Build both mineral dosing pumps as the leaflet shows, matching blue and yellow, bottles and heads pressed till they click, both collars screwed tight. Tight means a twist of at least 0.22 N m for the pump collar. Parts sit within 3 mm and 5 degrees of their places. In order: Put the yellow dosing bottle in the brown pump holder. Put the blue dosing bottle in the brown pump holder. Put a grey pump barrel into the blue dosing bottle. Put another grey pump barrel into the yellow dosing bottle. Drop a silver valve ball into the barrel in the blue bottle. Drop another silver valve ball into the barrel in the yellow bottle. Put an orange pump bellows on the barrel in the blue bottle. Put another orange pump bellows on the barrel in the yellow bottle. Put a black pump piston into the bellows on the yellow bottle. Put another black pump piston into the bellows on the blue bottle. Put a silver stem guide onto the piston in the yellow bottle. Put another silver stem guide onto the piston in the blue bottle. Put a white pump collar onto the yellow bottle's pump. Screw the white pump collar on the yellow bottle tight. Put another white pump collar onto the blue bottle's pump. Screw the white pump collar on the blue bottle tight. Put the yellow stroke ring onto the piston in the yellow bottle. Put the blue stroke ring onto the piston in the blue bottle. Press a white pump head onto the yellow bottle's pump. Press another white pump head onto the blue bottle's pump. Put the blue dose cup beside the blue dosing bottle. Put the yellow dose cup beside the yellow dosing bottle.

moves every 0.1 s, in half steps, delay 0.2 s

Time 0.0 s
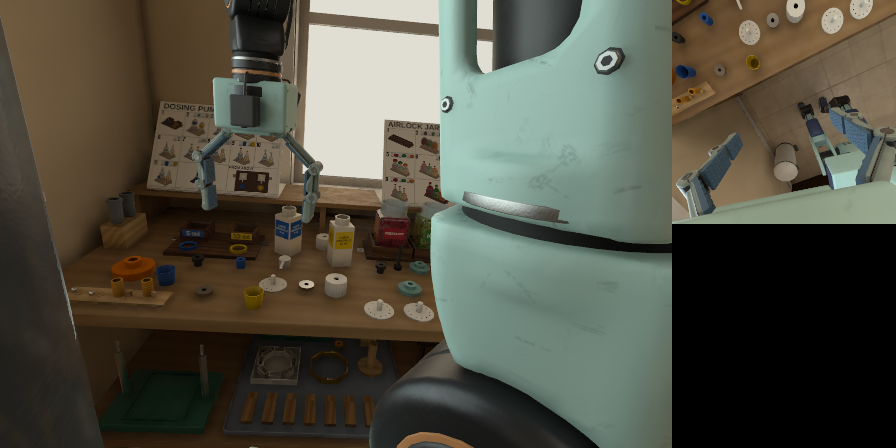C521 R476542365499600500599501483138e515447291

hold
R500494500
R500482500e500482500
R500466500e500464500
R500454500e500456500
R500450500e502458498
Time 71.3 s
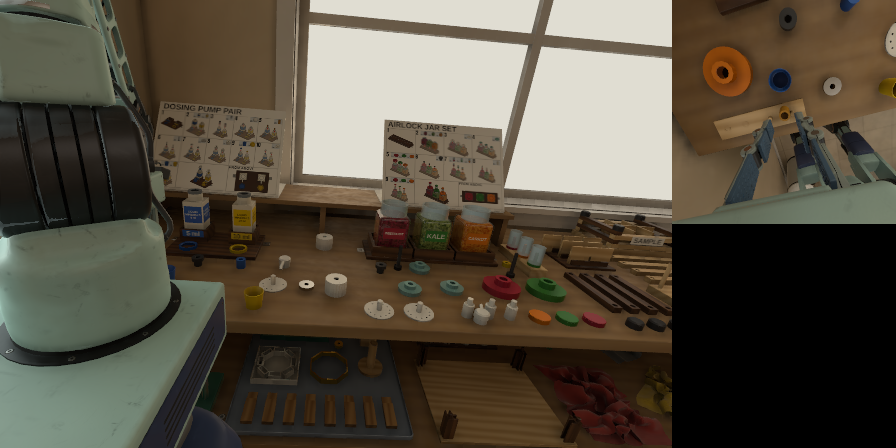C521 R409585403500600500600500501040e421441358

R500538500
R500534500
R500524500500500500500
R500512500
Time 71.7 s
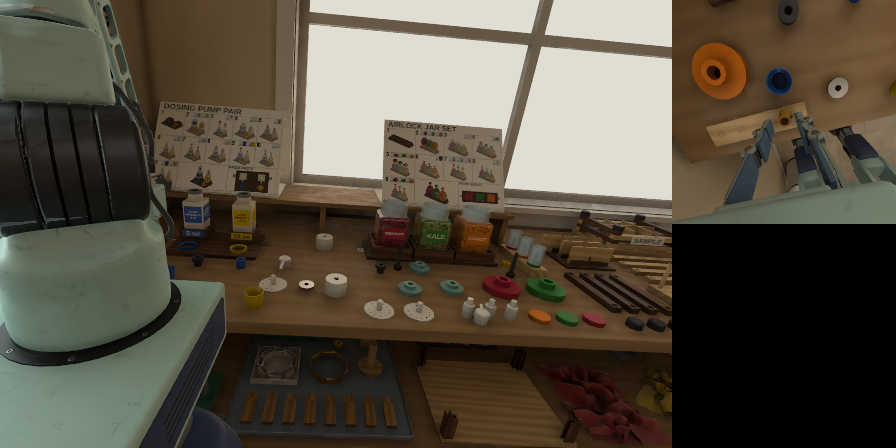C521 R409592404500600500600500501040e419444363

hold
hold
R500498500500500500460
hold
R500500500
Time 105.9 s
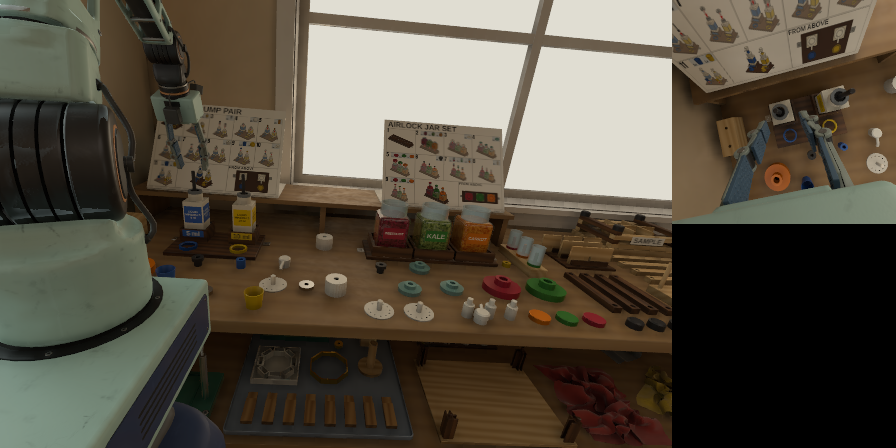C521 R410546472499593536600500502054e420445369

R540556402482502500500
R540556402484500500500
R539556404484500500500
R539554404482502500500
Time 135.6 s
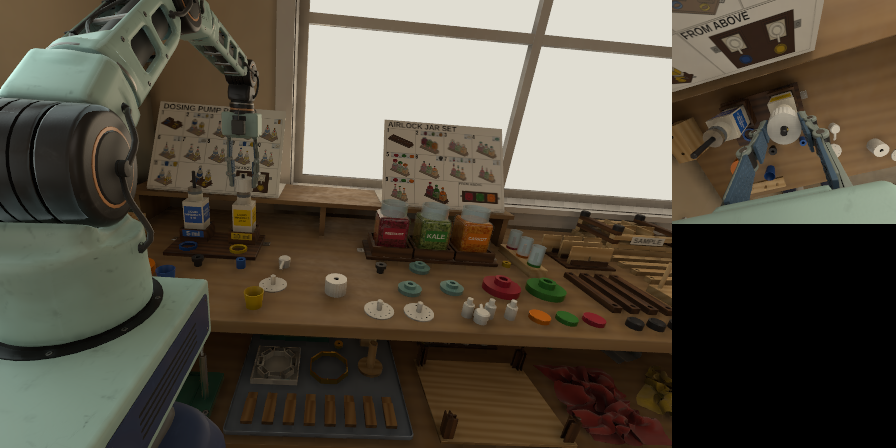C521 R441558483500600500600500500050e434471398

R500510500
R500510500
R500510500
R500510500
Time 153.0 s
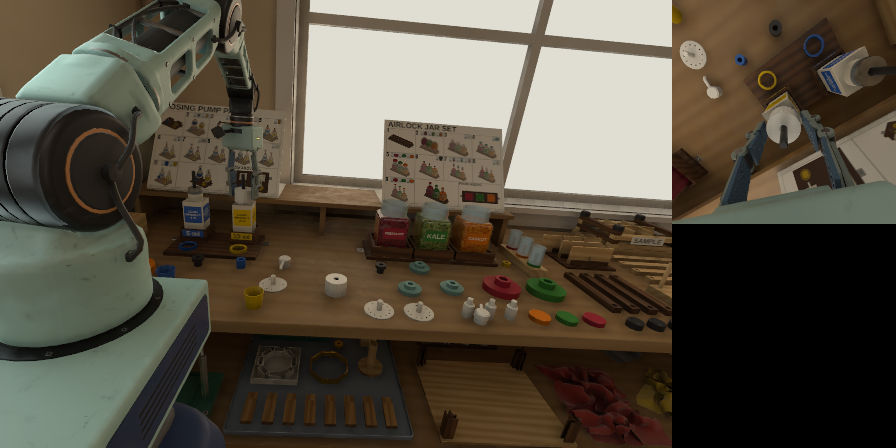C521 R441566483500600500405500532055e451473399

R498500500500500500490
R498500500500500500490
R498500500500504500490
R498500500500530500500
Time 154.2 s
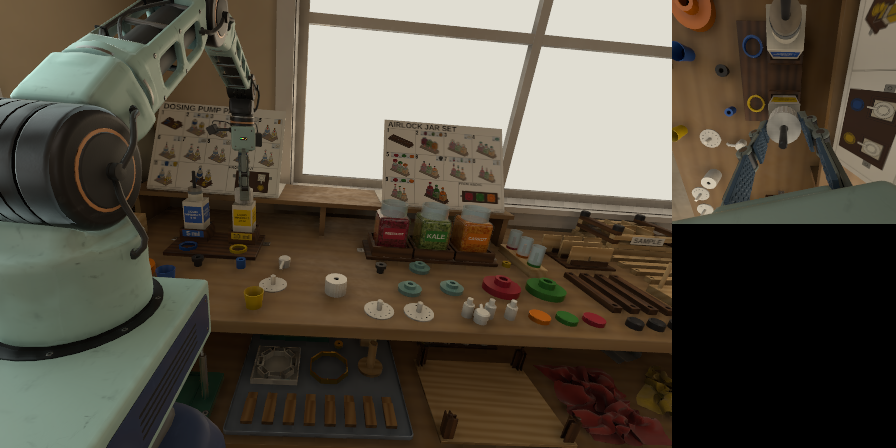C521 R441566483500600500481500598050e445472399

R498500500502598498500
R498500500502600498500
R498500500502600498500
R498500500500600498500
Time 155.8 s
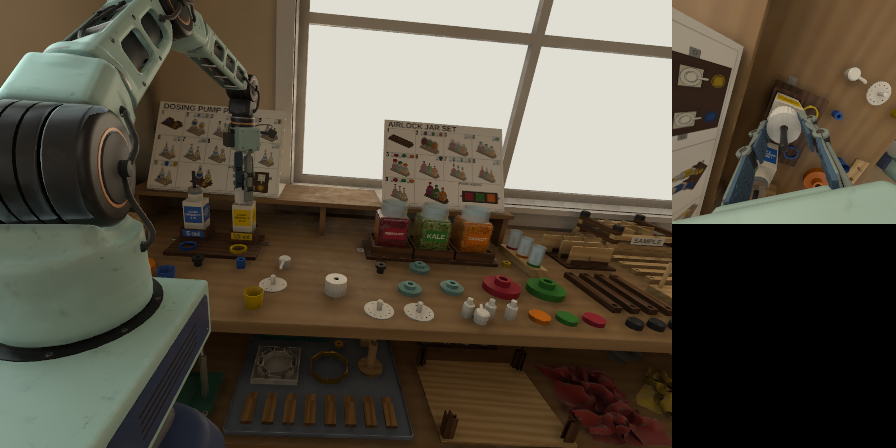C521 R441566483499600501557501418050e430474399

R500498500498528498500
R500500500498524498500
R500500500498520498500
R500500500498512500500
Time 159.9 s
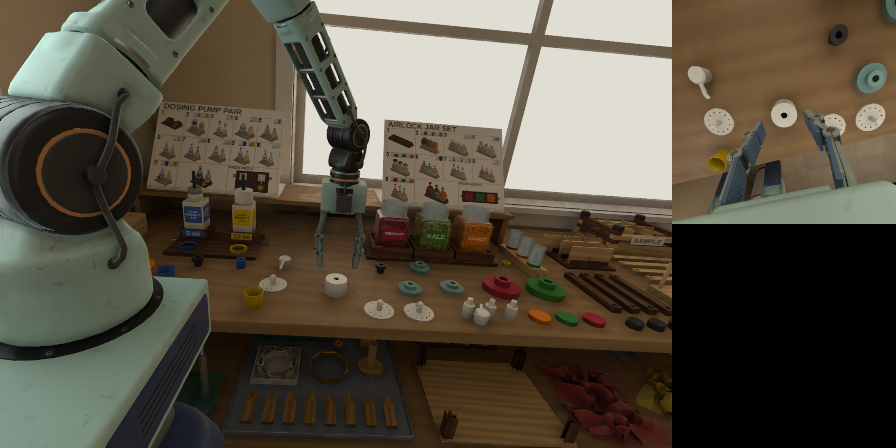C521 R511585422500600500600500501069e468453378

R500530500
R500548502e511526523
R502556502e513532526
R500548502e514528520
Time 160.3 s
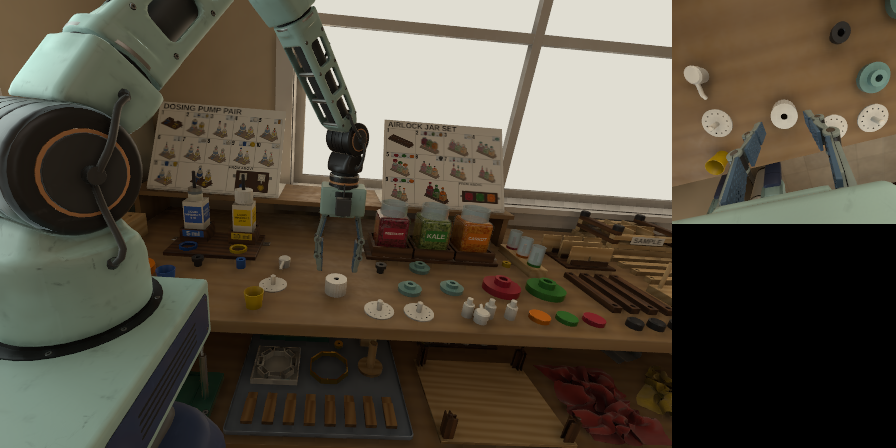C521 R511588422501600499600499500069e469455379

R500532500502500500500e511518511
R500516500
hold
hold
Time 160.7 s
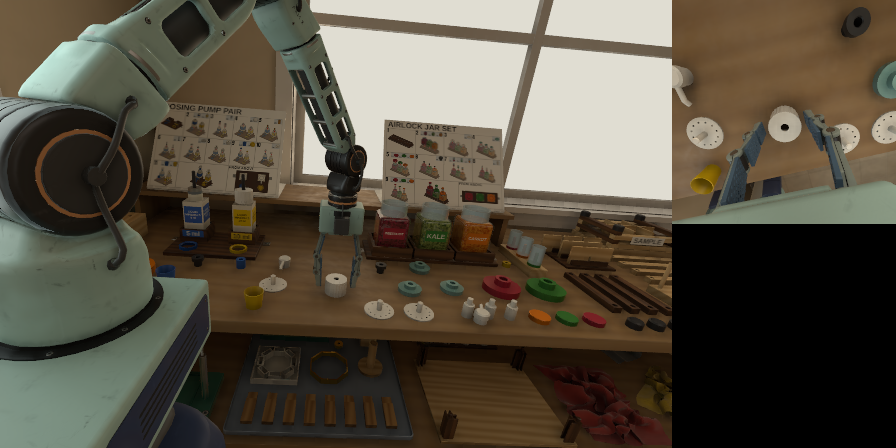C521 R511599422500600500600500500069e472461384

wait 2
R500500500500500500460
R500500500500500500460
R500500500500500500460
R500500500500500500460
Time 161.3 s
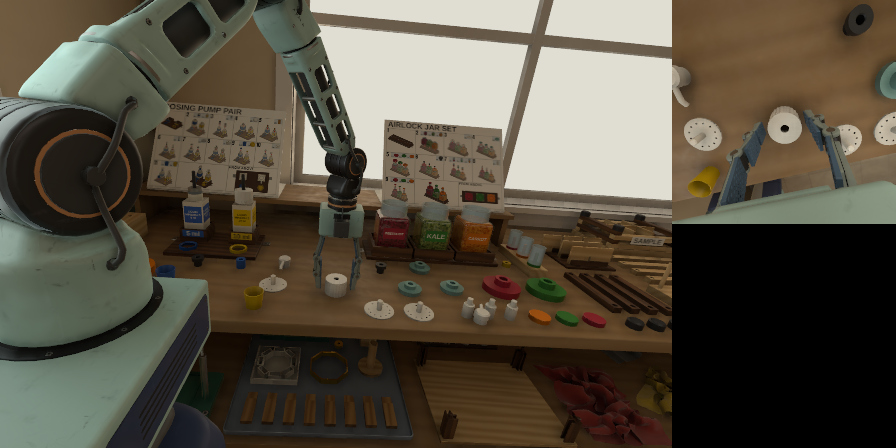C521 R511599422500600500600500500068e472461384

R500500500500500500460
R500500500500500500490
R500496500500500500490
R500480500500500500490
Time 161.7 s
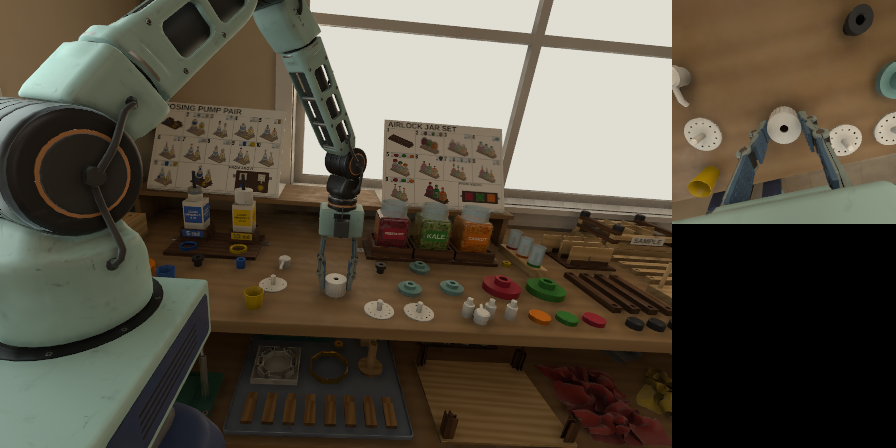C521 R511599422500600500600500500050e472461384

R500456500
R491428505
R478408514
R450414528
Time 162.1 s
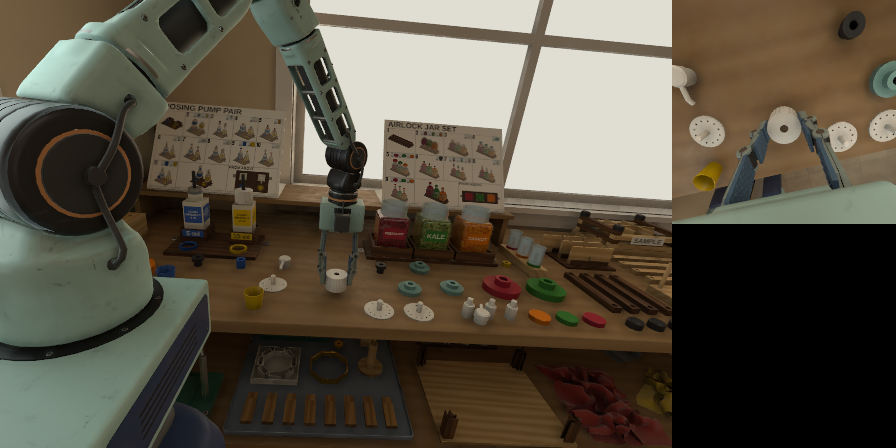C521 R511594422501600500600499500049e470458382

R424432546
R409446554
R405452557
R405454557
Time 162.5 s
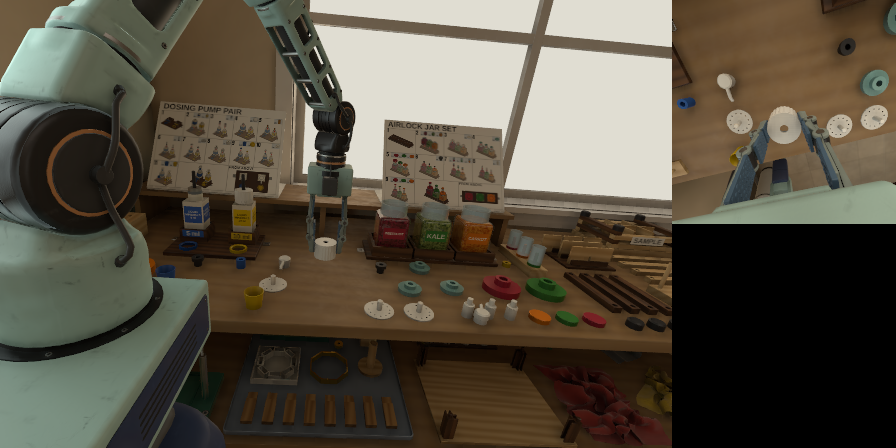C521 R501576428501600501600499500049e460449376

R407454558
R404454559
R405456557
R405456557500500500500
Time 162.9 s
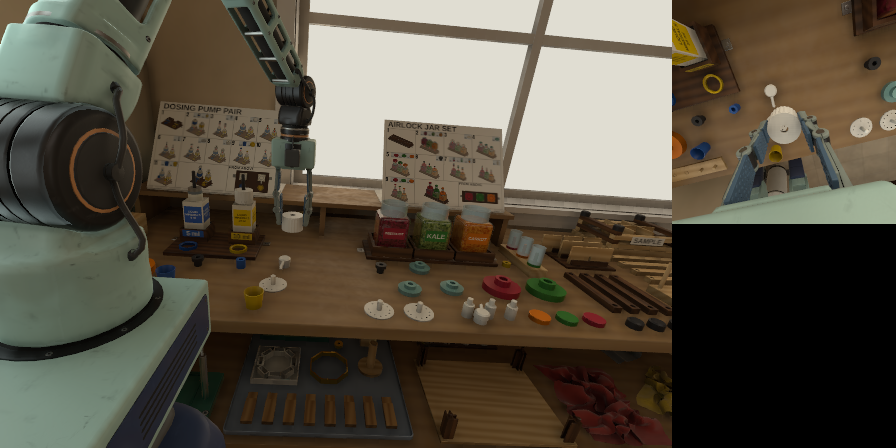C521 R479566440500600500600500500049e449446375

R405456555
R403454557
R405454557
R404454559
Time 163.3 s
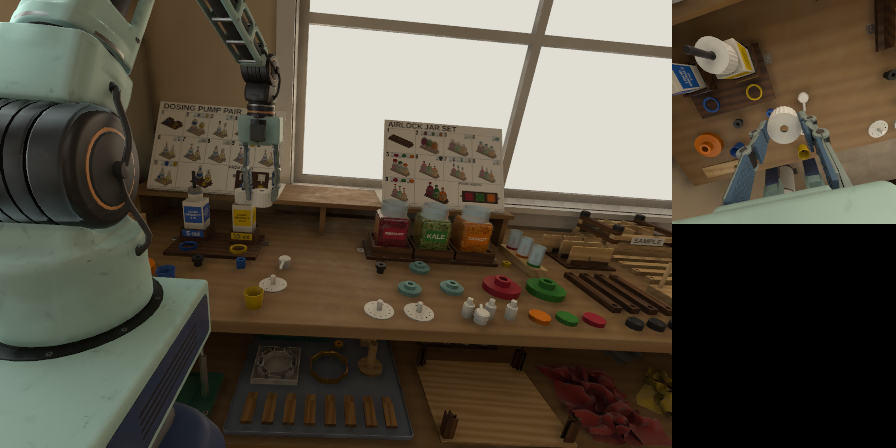C521 R458556453501600500600499500049e440447376

R405456557
R405458557
R403458557
R402466559
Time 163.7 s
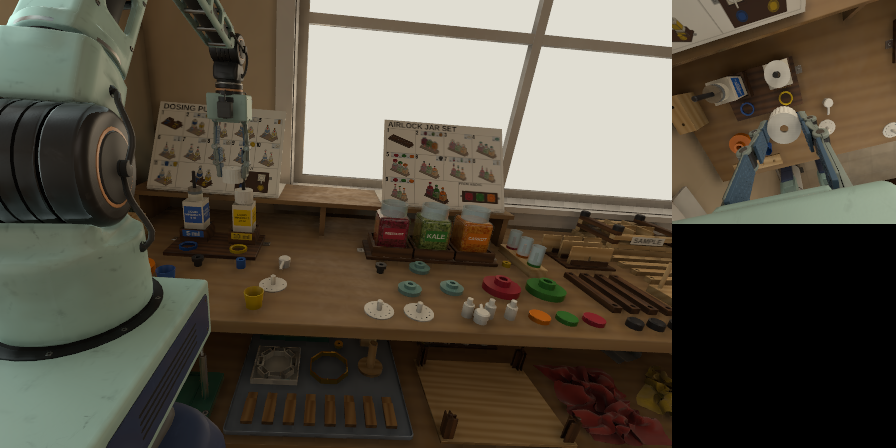C521 R436545465501600499600499500049e432452381

R404482559
R418520551502502500500
R437554537
R465560522
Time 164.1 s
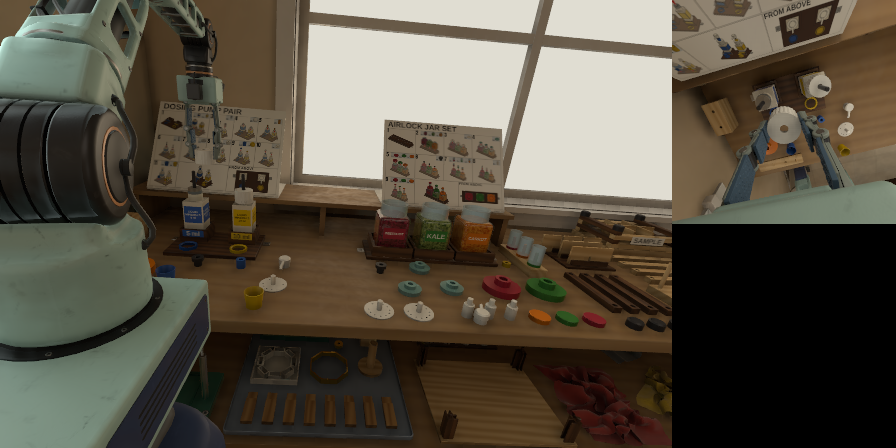C521 R414538478501600499600499501049e424464391

R491546507
R502526500
hold
hold
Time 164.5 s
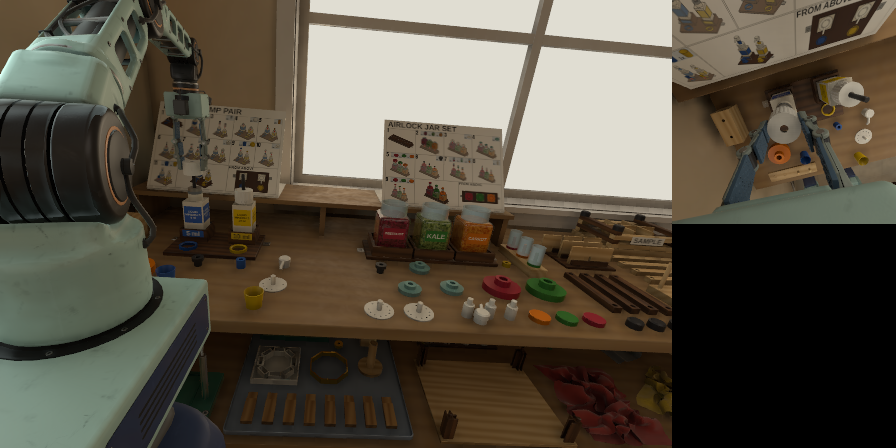C521 R406549483501600500600499500049e420473397

hold
R502502498
R502506498
R500510500
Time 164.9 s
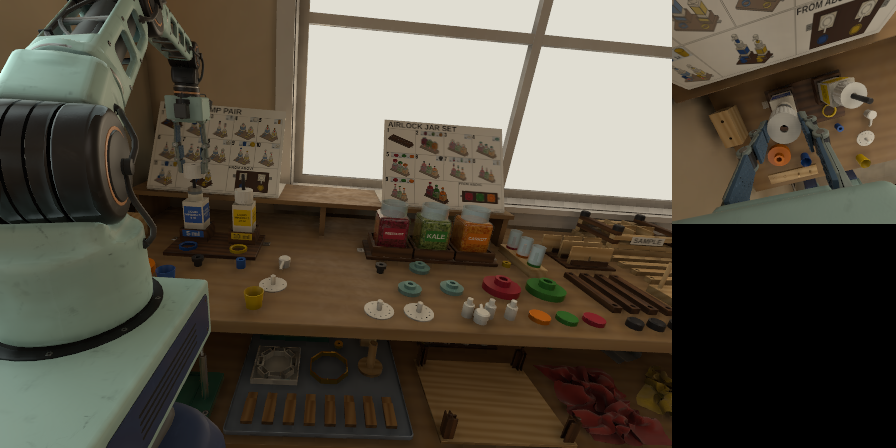C521 R406550483500600500600500500049e420473397

R500510500
R500512500
R500510500
R500510500
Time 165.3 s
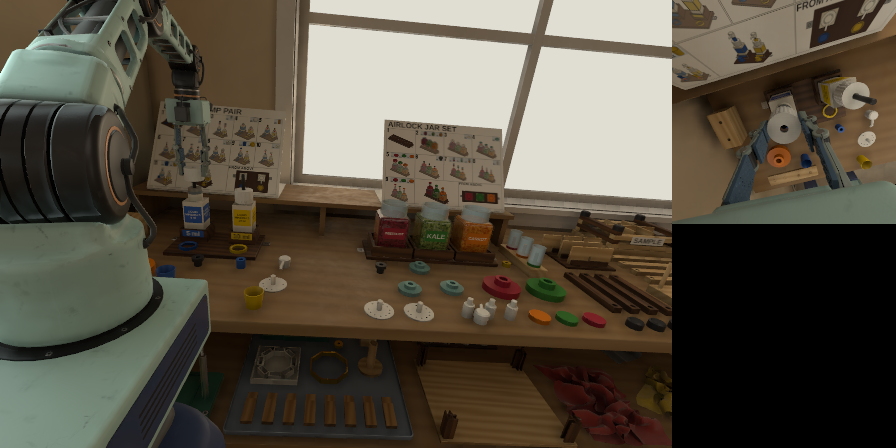C521 R406552482500600500600500500049e420473397

R500510500
R500510500
R500510500
R500510500
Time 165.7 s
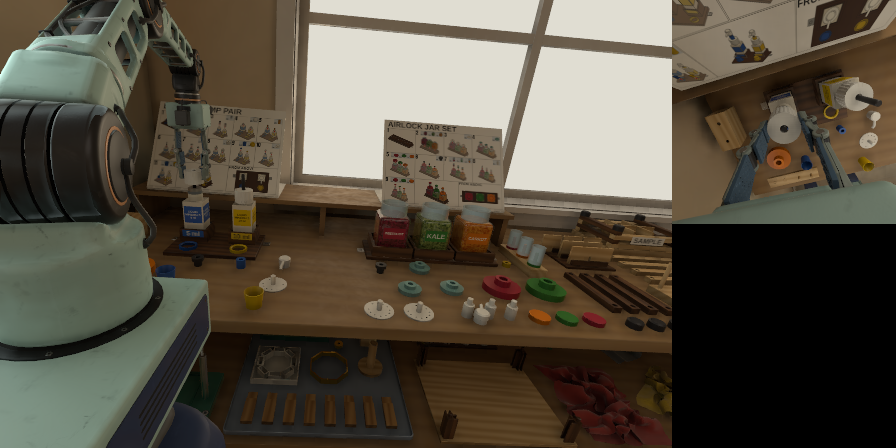C521 R406554483500600500600500500049e420473397

R500510500
R500510500
R500510500
R500510500
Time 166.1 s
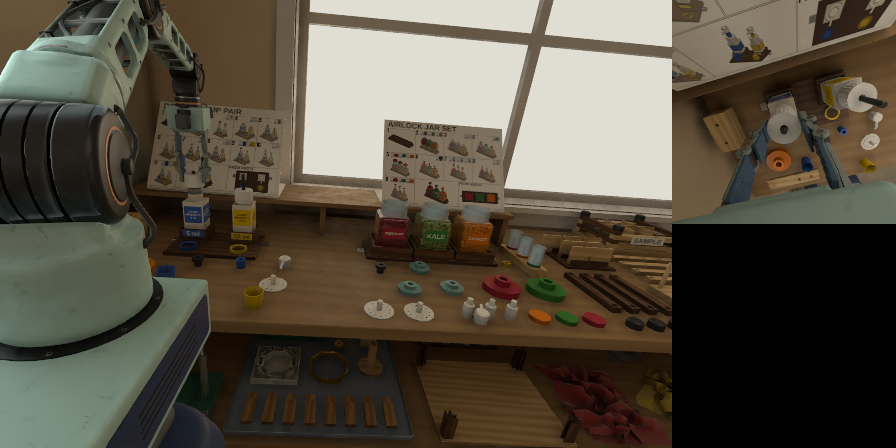C521 R406557483500600500600500500049e420474397

R500512500
R500512500
R500510500
R500508500e492502499
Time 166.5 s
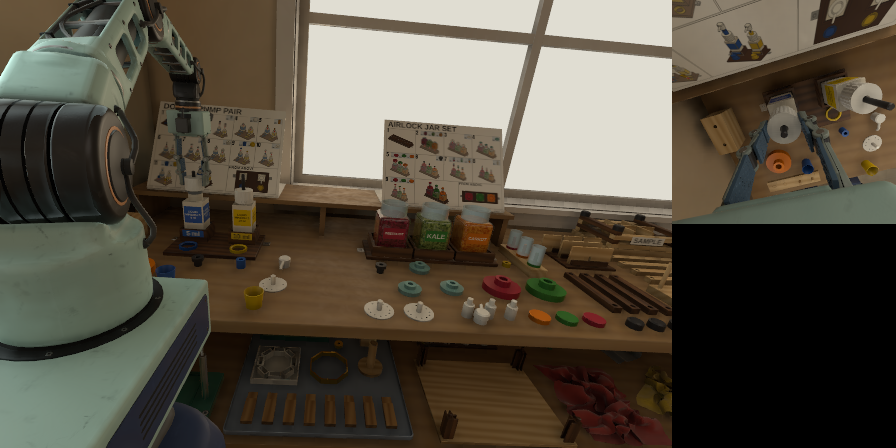C521 R406559483500600500600500500049e420474397

R500508500
R500510500
R500510500
R500510500
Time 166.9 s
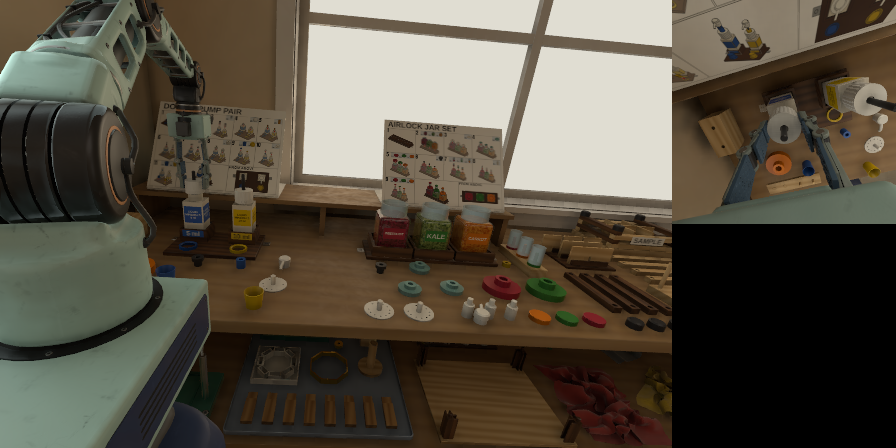C521 R406561483500600500600500500049e419475397

R500510500
R500510500
R500510500
R500508500
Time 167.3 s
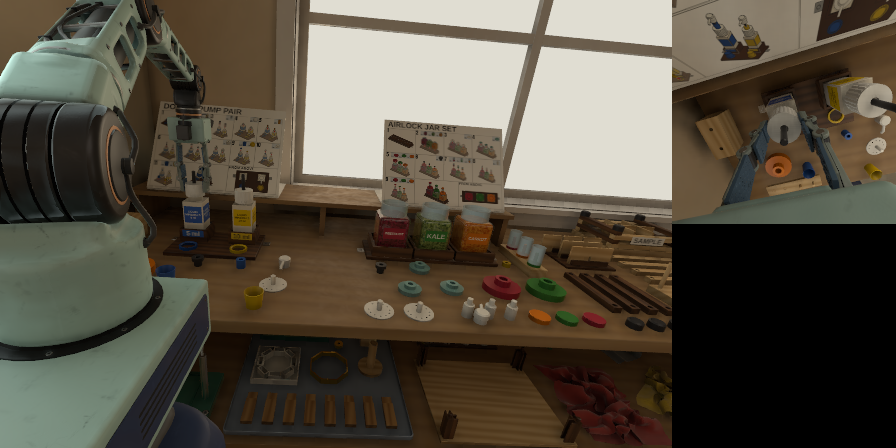C521 R406564483500600500600500500049e419476398

R500510500
R500500502
R500500500
hold
hold
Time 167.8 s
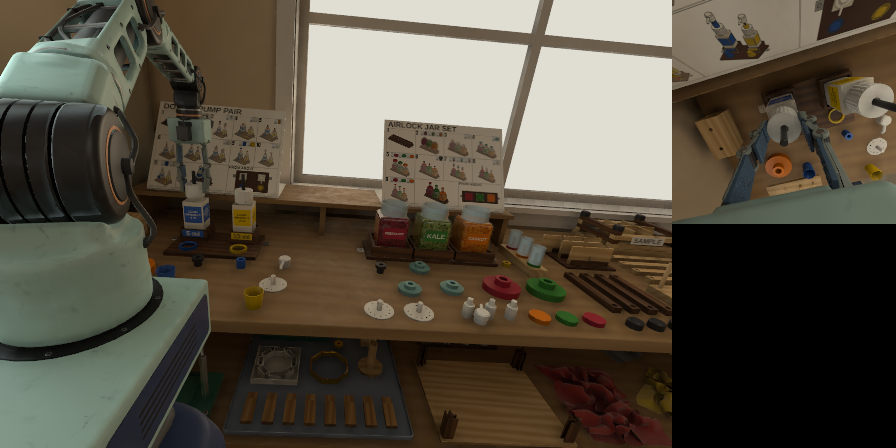C521 R406564483500600500600500500049e419476398

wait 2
R500502500500528500500
R500502500500558500500
R500502500500578498500
R500502500502590498500
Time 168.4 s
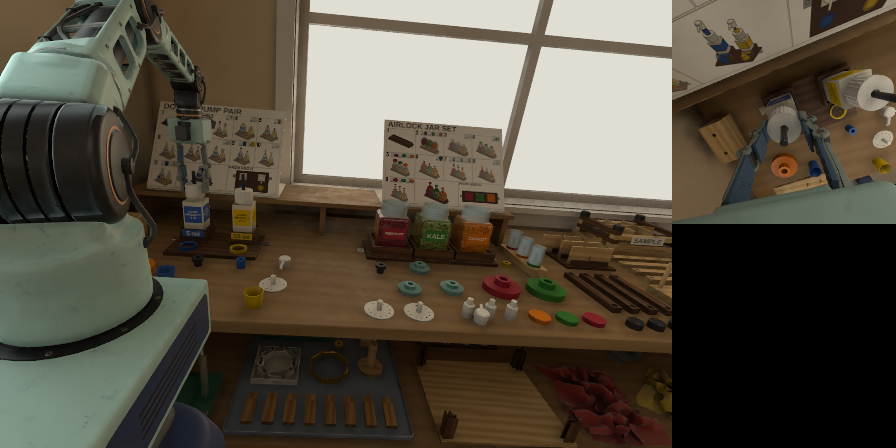C521 R406564483500600500599500484049e418476398

R500502500502596498500
R500502500500596498500
R500502500500598498500
R500502500502598498500
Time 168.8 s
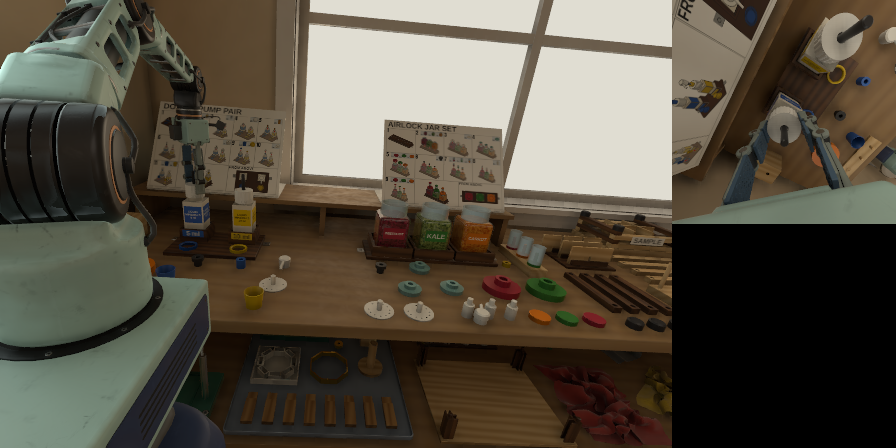C521 R406564482500600500566500425049e415477397

R498502500502596498500
R498502500500596498500
R500502500502596500500
R500502500502596500500
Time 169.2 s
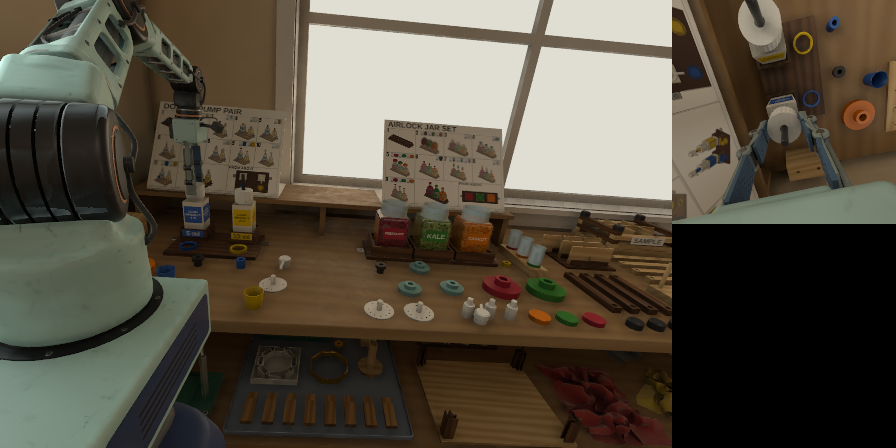C521 R406564482500600500498500400049e412478397

R500502502502596498500
R498502502502598498500
R500500502502590498500
R500500502502576498500
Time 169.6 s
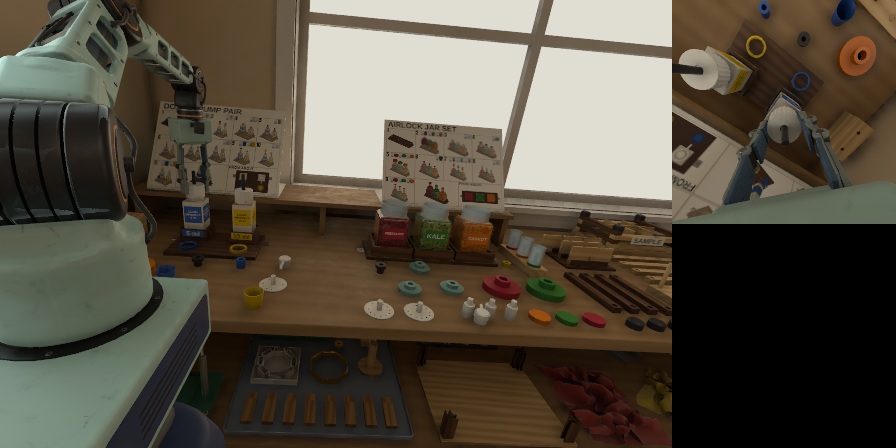C521 R406564482499600499431499428049e410479397

R500500502502544498500
hold
hold
R500500502500500498513
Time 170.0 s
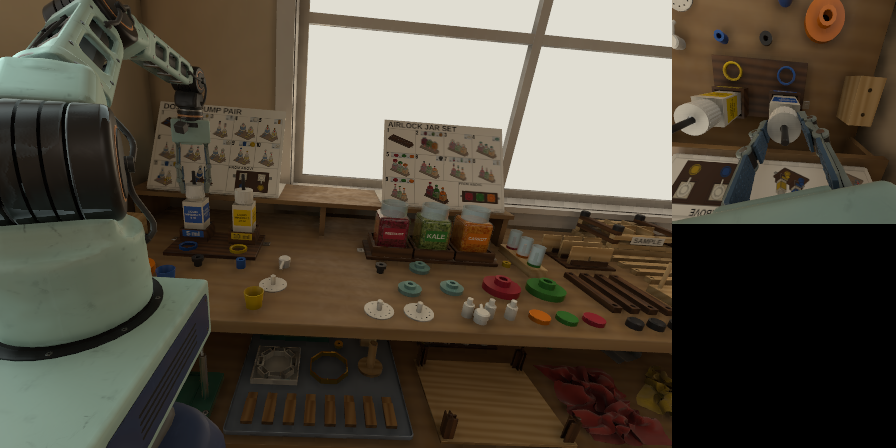C521 R406564482499600499406499465049e408480396

hold
hold
hold
R500500498502496498500
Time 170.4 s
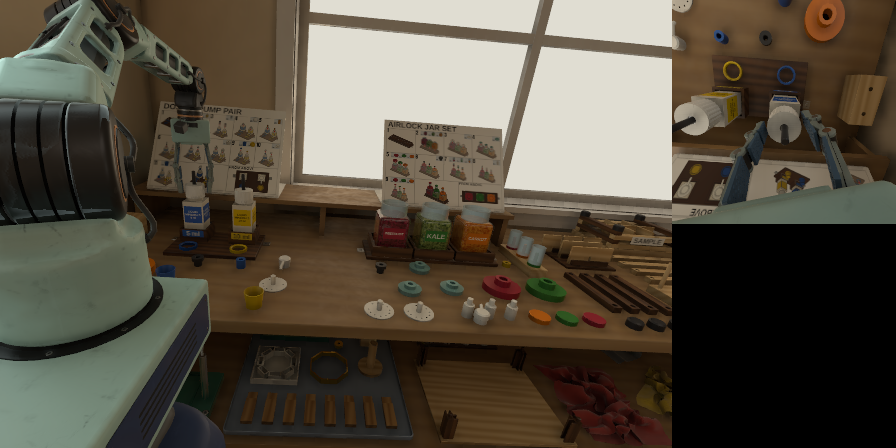C521 R406564483499600499406499465063e408481397

R500500500500470500500
R500500500500438500500
R502502500500414500500e506494501
R498500500498402500500
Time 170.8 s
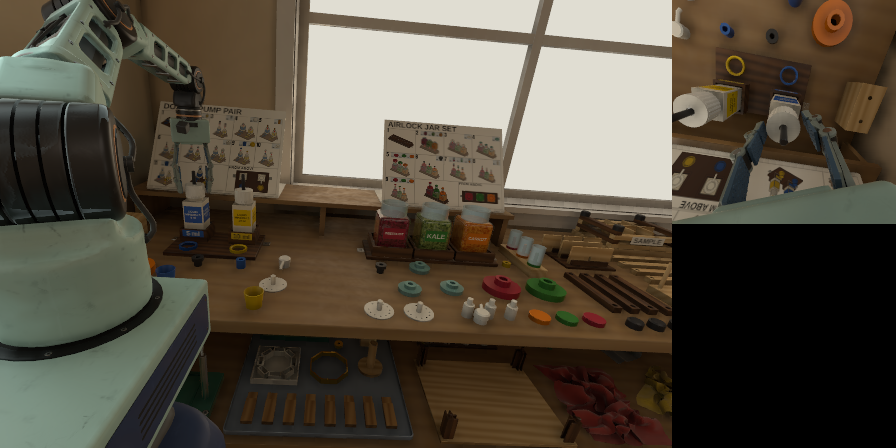C521 R406564483500600500413500450063e408480396

R500500500498396500500
R500500500498394502500
R502500500500396502500
R500498500500394502500
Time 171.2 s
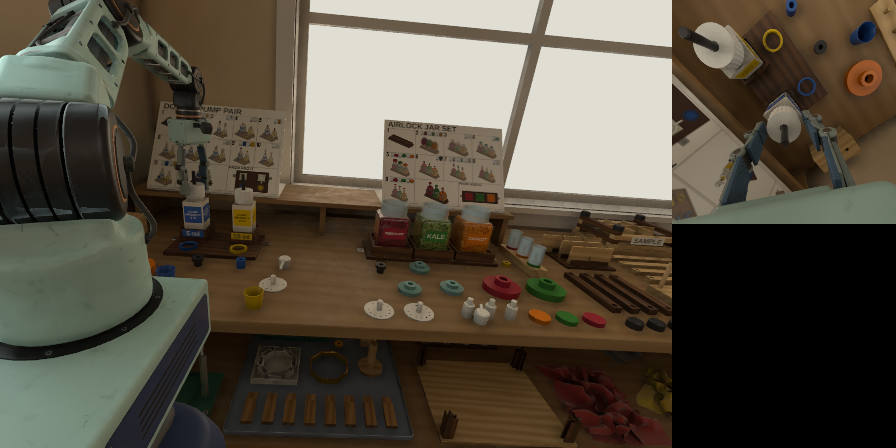C521 R406564482500600500470500404063e410479397

R500500500500396500500
R500500500500396500500
R500500500498396500500
R500500500498396500500
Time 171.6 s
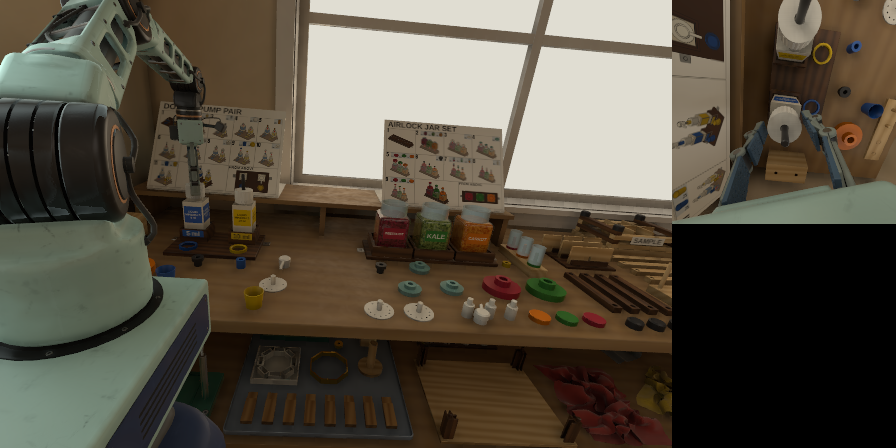C521 R406564482500600500549500413063e414477397

R500500500498394500500
R500500500500396502500e510496501
R500500500500396502500
R500500500498396500500
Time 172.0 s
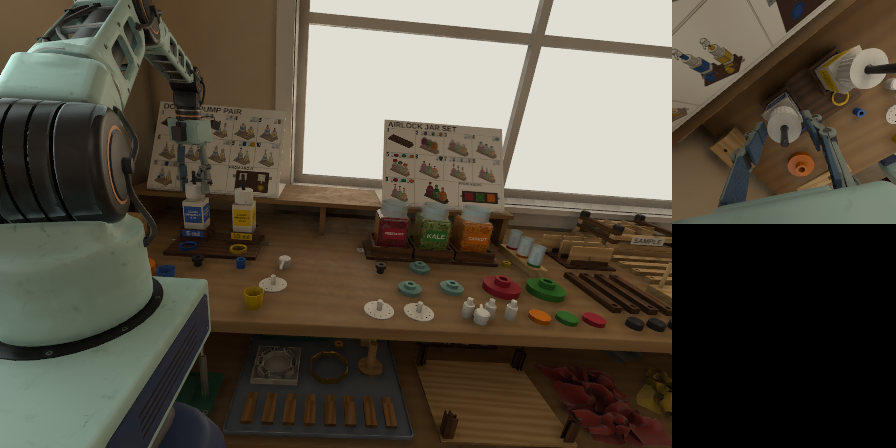C521 R406564483500600500597500475063e418476398

R500500500498396500500
R500500500500396500500
R500500500500396502500
R500500500498396500500
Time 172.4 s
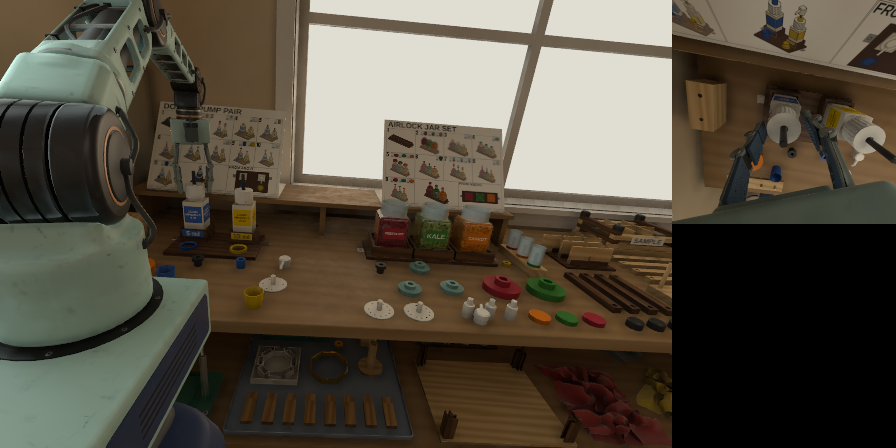C521 R406564483500600500585500553063e421476398

R500500500498396500500
R498500500500396500500
R500500500500396502500
R500500500500396502500
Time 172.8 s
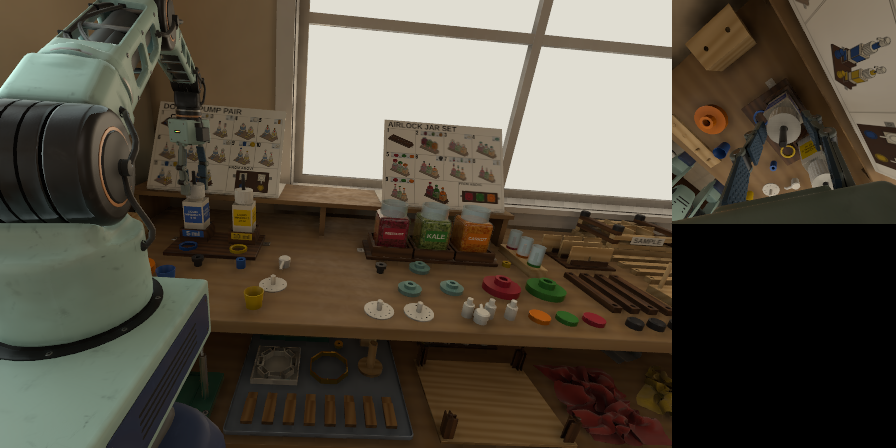C521 R406564483500600500522500598063e425475399

R502500502500396500500
R500500500500396500500
R500500500498396500500
R500500500498396500500
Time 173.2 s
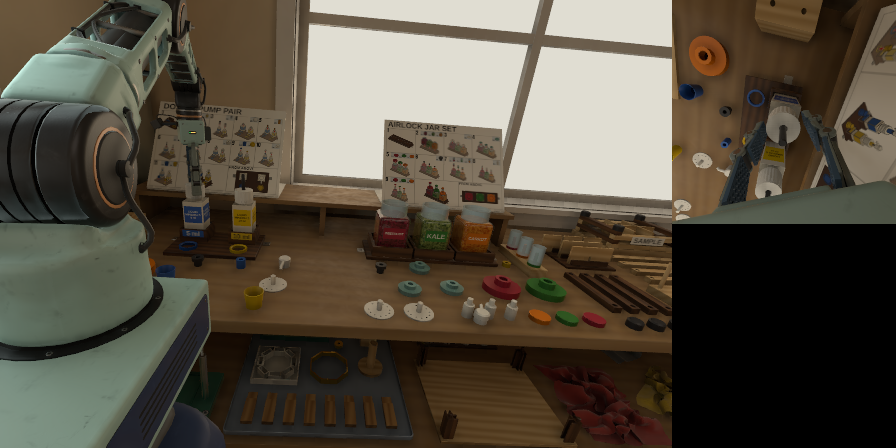C521 R406564483500600500445500583063e429475400

R500500500500404500500
R498500500500418502500
R500500500500452502500
R500502500500484500500
